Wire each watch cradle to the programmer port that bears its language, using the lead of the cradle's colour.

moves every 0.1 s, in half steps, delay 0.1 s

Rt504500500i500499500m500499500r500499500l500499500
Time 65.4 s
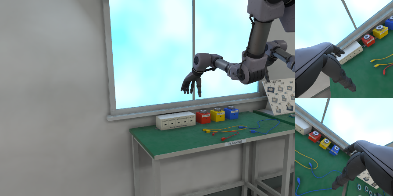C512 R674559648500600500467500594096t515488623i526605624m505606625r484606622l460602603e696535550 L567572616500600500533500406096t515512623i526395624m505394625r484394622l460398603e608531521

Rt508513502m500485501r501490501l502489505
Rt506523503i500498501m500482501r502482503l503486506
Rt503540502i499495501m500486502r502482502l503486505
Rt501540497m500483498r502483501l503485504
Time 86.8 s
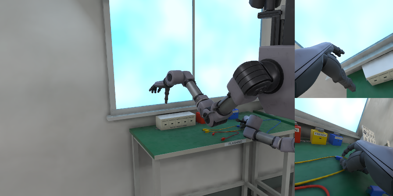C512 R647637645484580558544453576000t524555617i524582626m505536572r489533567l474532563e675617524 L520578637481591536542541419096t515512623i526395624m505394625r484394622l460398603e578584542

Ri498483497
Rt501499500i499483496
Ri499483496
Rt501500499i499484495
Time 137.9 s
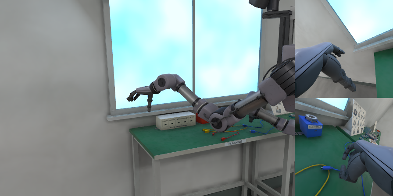C512 R664627647495598521572489568007t516531608i522563610m505544574r489540566l473537560e703617568 L491578590468591525572540443096t515512623i526395624m505394625r484394622l460398603e582584526

hold
hold
Rt500499502i500501502
Rt499493508i500509510
Rt499478515i502525516
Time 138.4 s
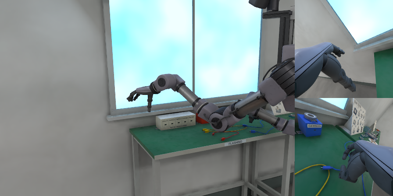C512 R665627647495598521572489568009t515530609i522564611m505544574r489540566l473537560e703617568 L491578590468591525572540443096t515512623i526395624m505394625r484394622l460398603e582584526

Rt500466514i503535512
Rt501469507i503530504
Rt501479500
Rt500490498i500506499
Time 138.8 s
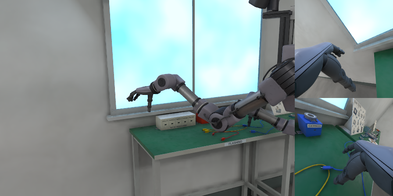C512 R665628647495598521572489568062t515495625i526602626m505544574r489540566l473537560e703617568 L491578590468591525572540443096t515512623i526395624m505394625r484394622l460398603e582584526

hold
hold
Rt507515501i500503499m500493498r501494499l501496500
Rt506526503i500502499
Rt504538502m500494498r500495500l501496501
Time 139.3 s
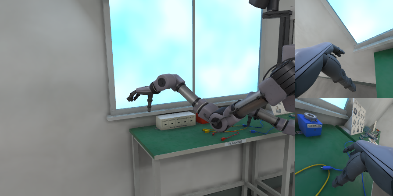C512 R665628647495598521572489568060t519497625i526604625m505540574r489537566l473535560e703617568 L491578590468591525572540443096t515512623i526395624m505394625r484394622l460398603e582584526

Rt502539496i500498500r500497501l501497502
Rt503536493i500494501
Rt503531491i499493502r500499501l500499501
Rt502519494i499493501
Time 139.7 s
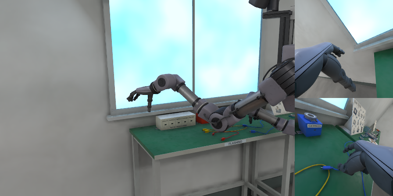C512 R665628647495598521572489568011t523543621i525601625m505536572r489533567l474531562e703617568 L491578590468591525572540443096t515512623i526395624m505394625r484394622l460398603e582584526

Ri499494500
hold
Ri500495500
Ri499494500
hold
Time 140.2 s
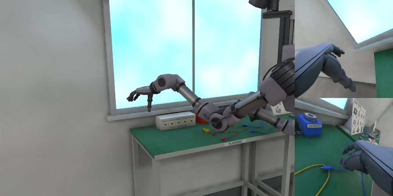C512 R665628647495598521572489568000t524557617i525593626m505536572r489533567l474531562e703617568 L491578590468591525572540443096t515512623i526395624m505394625r484394622l460398603e582584526

hold
R498498499503498499500
R496496499504494500500
R495496496511488500500
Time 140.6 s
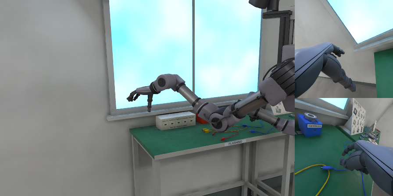C512 R665627647495598522572488568000t524557617i524588626m505536572r489533567l474531562e703617568 L491578590468591525572540443096t515512623i526395624m505394625r484394622l460398603e582584526

R494496493515482501500
R491500490519476501500
R488502491521472502500
R488506491523472502500
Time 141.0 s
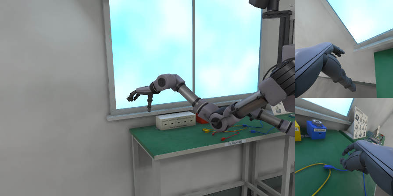C512 R663627646492595530563482575000t524557617i524588626m505536572r489533567l474531562e706617561 L491578590468591525572540443096t515512623i526395624m505394625r484394622l460398603e582584526

R490510492523472502500
R490516492523472502500
R490522492521472502500
R490526492521474502500
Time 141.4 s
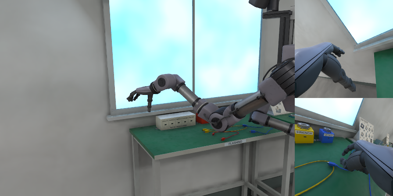C512 R660628645484589542548470583000t524557617i524588626m505536572r489533567l474531562e714615550 L491578590468591525572540443096t515512623i526395624m505394625r484394622l460398603e582584526

R492528493519476501500
R496524494513482501500
R497518497508490501500
R498508499504496501500
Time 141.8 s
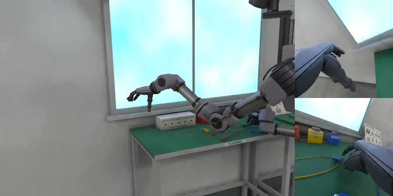C512 R658633643476584550534459585000t524557617i524588626m505536572r489533567l474531562e723611545 L491579590468591525572540443096t515512623i526395624m505394625r484394622l460398603e582584526

hold
R500500500
hold
R500502500
R497506501
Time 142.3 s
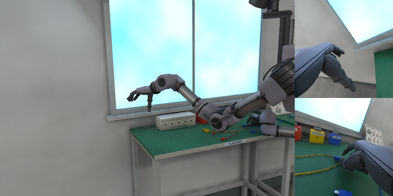C512 R658634643475583551532458585000t524557617i524588626m505536572r489533567l474531562e724611545 L491578590468591525572540443096t515512623i526395624m505394625r484394622l460398603e582584526

R497512503500498500500
R497514503
R499514504
R498508506
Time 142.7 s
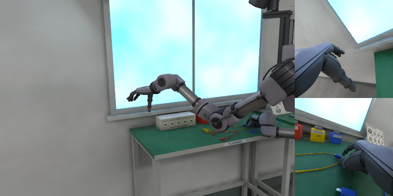C512 R658637644475583550532458585000t524557617i524588626m505536572r489533567l474531562e724611545 L491579590468591525572540443096t515512623i526395624m505394625r484394622l460398603e582584526

R497504507
hold
hold
Rt500499500
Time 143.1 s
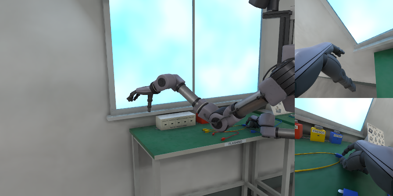C512 R657637645475583550532458585000t524558616i524588626m505536572r489533567l474531562e723611546 L491578590468591525572540443096t515512623i526395624m505394625r484394622l460398603e582584526

hold
hold
Ri499491500
Ri498485500
hold
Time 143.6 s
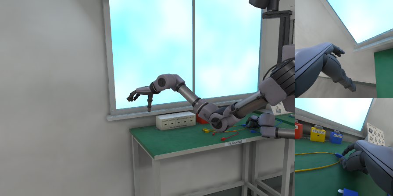C512 R657638645475583550532458585000t524558616i524586626m505536572r489533567l474531562e723611546 L491578590468591525572540443096t515512623i526395624m505394625r484394622l460398603e582584526

hold
hold
Rt500499501i499496499
Rt500499502i499495499
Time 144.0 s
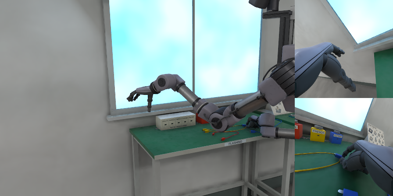C512 R657637645475583550532458585000t524557616i523574626m505536572r489533567l474531562e723611546 L491578590468591525572540443096t515512623i526395624m505394625r484394622l460398603e582584526

Ri499494498
Rt501498502i500494498
hold
Rt500497501i499494499
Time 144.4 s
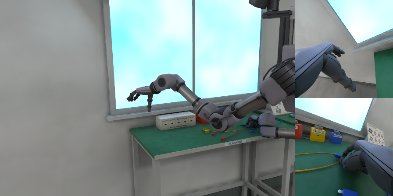C512 R657637645475582550532458585000t525558617i523573625m505536572r489533567l474531562e724611546 L491579590468591525572540443096t515512623i526395624m505394625r484394622l460398603e582584526

Rt499495502
Rt498494502i499494500
R498496499t497494503
R498488499
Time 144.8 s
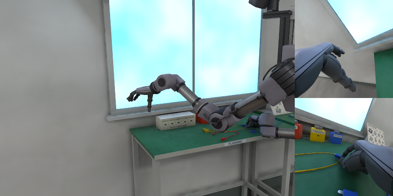C512 R657637645475582551532458585000t525556617i523571625m505536572r489533567l474531562e724611546 L491578590468591525572540443096t515512623i526395624m505394625r484394622l460398603e582584526

R499476497
R500470500t502507496i500505500
R502470501t504514492i501509500
R500478500t505514492i501511500
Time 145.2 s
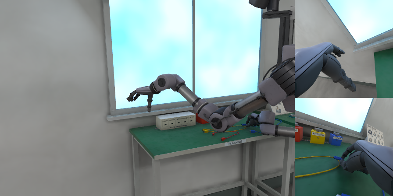C512 R657633645475583550532458585000t523552619i523570625m505536572r489533567l474531562e723611547 L491579590468591525572540443096t515512623i526395624m505394625r484394622l460398603e582584526

R500488500t504509494
Rt502504497i500499500
Rt499502498i499494500
Ri499493500
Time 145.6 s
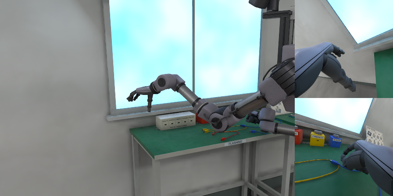C512 R657630645475583550532458585000t528566611i523580625m505536572r489533567l474531562e723611547 L491578590468591525572540443096t515512623i526395624m505394625r484394622l460398603e582584526

hold
Rt499500500
hold
Rt498495504i501513500
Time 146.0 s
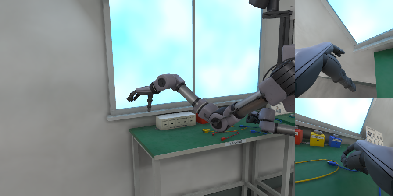C512 R657630645475583550532458585000t526566610i523574625m505536572r489533567l474531562e723611547 L491578590468591525572540443096t515512623i526395624m505394625r484394622l460398603e582584526

Rt498489508i501514500
Rt498489508i501512500
Rt499492505
hold
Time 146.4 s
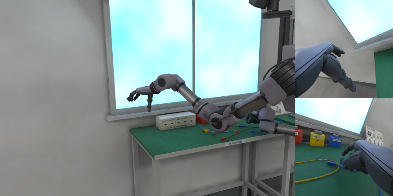C512 R657630645475583550532458585000t524556618i524587626m505536572r489533567l474531562e723611547 L491578590468591525572540443096t515512623i526395624m505394625r484394622l460398603e582584526

Rt500498500
hold
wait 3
R490506498497494503500
R480512497493488506500
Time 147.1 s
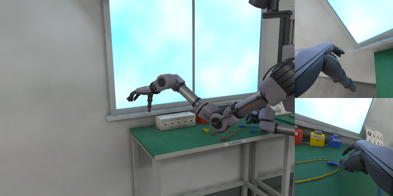C512 R657630645474583550531458585000t524554618i524588626m505536572r489533567l474531562e723611547 L491578590468591525572540443096t515512623i526395624m505394625r484394622l460398603e582584526

R474522496490484509500
R473526498492486510500
R482526502496490505500
R490522505
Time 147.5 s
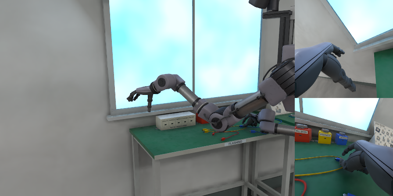C512 R651635644465583543525464590000t524554618i524588626m505536572r489533567l474531562e723612548 L491579590468591525572540443096t515512623i526395624m505394625r484394622l460398603e582584526

R496514505
R500506506
Rt500497502
Rt499495504
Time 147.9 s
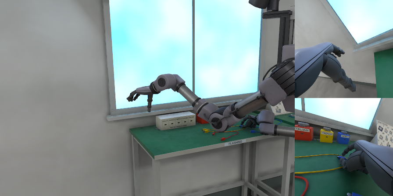C512 R651637645464583542524464590000t525556617i524588626m505536572r489533567l474531562e723612549 L491578590468591525572540443096t515512623i526395624m505394625r484394622l460398603e582584526

Rt498493505
Rt497491505
Rt496489505
Rt497494503i499491500
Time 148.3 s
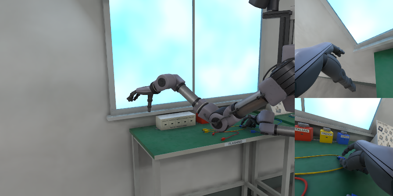C512 R651637645464583542524464590000t524555619i524588626m505536572r489533567l474531562e723612549 L491578590468591525572540443096t515512623i526395624m505394625r484394622l460398603e582584526

Rt498497501i499487501
Rt499498500i499485500
Rt499498500i498483497
Rt500502498i498483497
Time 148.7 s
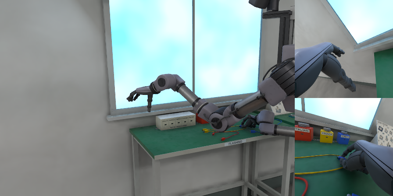C512 R650637645464583542524464590000t524556618i523575626m505536572r489533567l474531562e723612549 L490579590468591525572540443096t515512623i526395624m505394625r484394622l460398603e582584526

Rt501504497i499483496
Rt501506496i498484495
Rt501508495i498484495
Rt501510495
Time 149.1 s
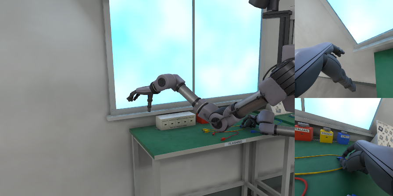C512 R651637646464583542524464590000t524555617i523571625m505536572r489533567l474531562e723612549 L491578590468591525572540443096t515512623i526395624m505394625r484394622l460398603e582584526

Rt502512494
Rt501512494
hold
hold
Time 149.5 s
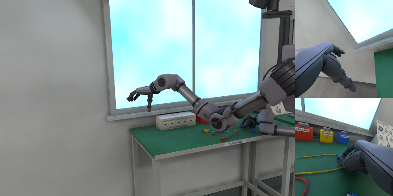C512 R651637645464583542524464590000t525557617i523572625m505536572r489533567l474531562e723612549 L491578590468591525572540443096t515512623i526395624m505394625r484394622l460398603e582584526

R501496498
R501488498
R500476500
R499468502
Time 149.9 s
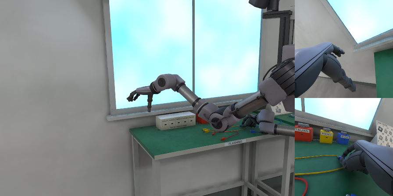C512 R651635645465584542524465590000t525557617i523572625m505536572r489533567l474531562e723612549 L491579590468591525572540443096t515512623i526395624m505394625r484394622l460398603e582584526

R499468502
R500478500
hold
R500496500
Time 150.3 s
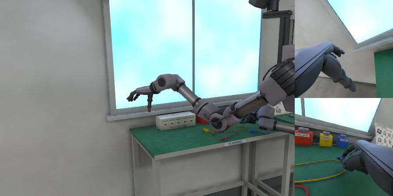C512 R651630645464584542524465590000t525557617i523572625m505536572r489533567l474531562e723612550 L491578590468591525572540443096t515512623i526395624m505394625r484394622l460398603e582584526

hold
hold
R501494503497502503500
R502484507493506506500
R502472516487510512500
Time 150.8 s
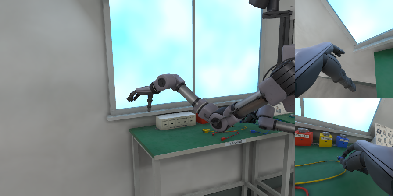C512 R651629645464584541525466591000t525557617i523572625m505536572r489533567l474531562e723612550 L491578590468591525572540443096t515512623i526395624m505394625r484394622l460398603e582584526

R502464522481512516500
R504460527476516519500
R506460528473518520500
R506466528472518522500
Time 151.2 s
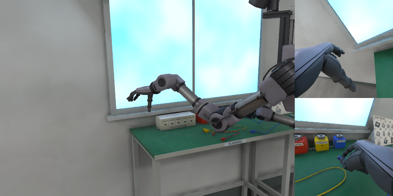C512 R651622650457584533537483591000t525557617i523572625m505536572r489533567l474531562e724612561 L491578590468591525572540443096t515512623i526395624m505394625r484394622l460398603e582584526

R506472528472518522500
R506480528473518520500
R506486528473518520500
R504492527475516520500
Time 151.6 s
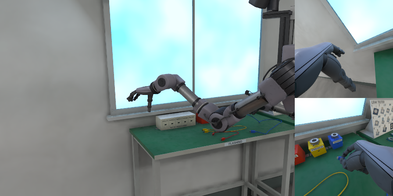C512 R652617655448582523550507587000t525557617i523572625m505536572r489533567l474531562e731604582 L491579590468591525572540443096t515512623i526395624m505394625r484394622l460398603e582584526

R504498523478514517500
R504502517484510513500
R501502509488508508500
R500502504
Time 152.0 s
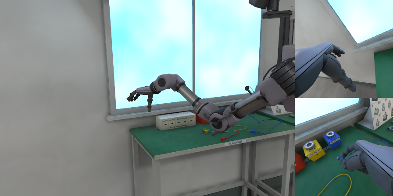C512 R653616659440578517555525580000t525557617i523572625m505536572r489533567l474531562e742588599 L491578590468591525572540443096t515512623i526395624m505394625r484394622l460398603e582584526

hold
hold
hold
R496500499500498500500 B500500499
R489500500 B500500496
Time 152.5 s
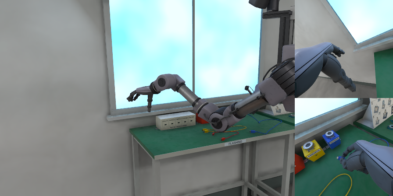C512 R653616660440578516556527578000t525557617i523572625m505536572r489533567l474531562e743586601 L491578590468591525572540443096t515512623i526395624m505394625r484394622l460398603e582584526

R481500499500496500500 B500500492
R473500498500494500500 B500500487
R467500498500494500500 B500500484
R459500496499494502500 B500500480
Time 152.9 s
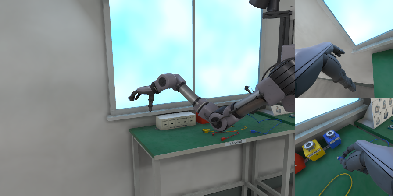C512 R652616660440578516555527579000t525557617i523572625m505536572r489533567l474531562e738593596 L493578594469591526570540441096t515512623i526395624m505394625r484394622l460398603e582584528

R455500495502492501500 B500500479
R455500496502492501500 B500500479
R457500497500492500500 B500500480
R459500498500492500500 B500500480
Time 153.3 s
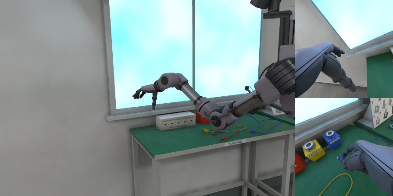C512 R652616659439578516556527579000t525557617i523572625m505536572r489533567l474531562e727606585 L498579605470591528566540437096t515512623i526395624m505394625r484394622l460398603e583584533

R465500499500494500500 B500500483
R472500497500496500500 B500500486
R480500497500496500500 B500500490
R488500499 B500500494
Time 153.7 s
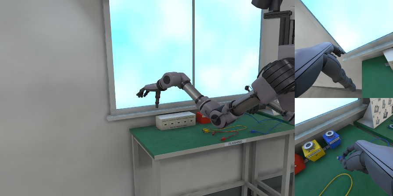C512 R652616660440578516556527578000t525557617i523572625m505536572r489533567l474531562e718612580 L503578612472591529563540434096t515512623i526395624m505394625r484394622l460398603e585584537

hold
hold
hold
R502498502498502502500
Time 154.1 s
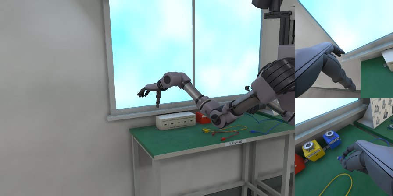C512 R652616660439578516556527579000t525557617i523572625m505536572r489533567l474531562e716612579 L504578613472591529563540434096t515512623i526395624m505394625r484394622l460398603e585584538

R503494507493504505500
R503492513488508509500
R504490519482512514500
R503490523479514520500
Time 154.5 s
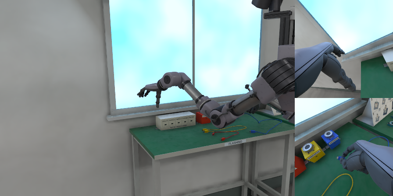C512 R653615661436576514557535574000t525557617i523572625m505536572r489533567l474531562e718611582 L504578613472591529563540434096t515512623i526395624m505394625r484394622l460398603e585584537

R504490526477516521500
R506494526475516521500
R506498528473516520500
R506502526473516520500
